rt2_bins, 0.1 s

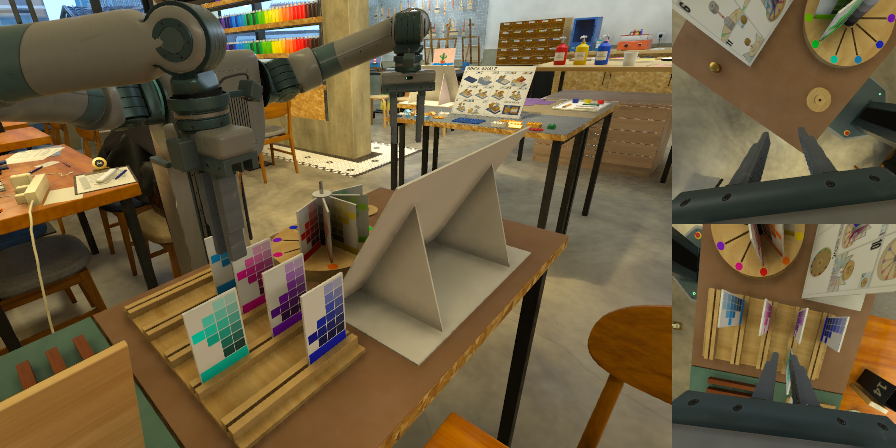R 649 -324 184, 0 1 -100, 100 5 0, 21. L 503 303 190, 0 0 -100, -72 -70 0, 52. Base. Camera 1090 -546 431, -65 63 -43, 71 70 -6

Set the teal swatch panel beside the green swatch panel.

0 132 119 127 128 128 126 214 128 128 128 128 128 128 152 128 128 128
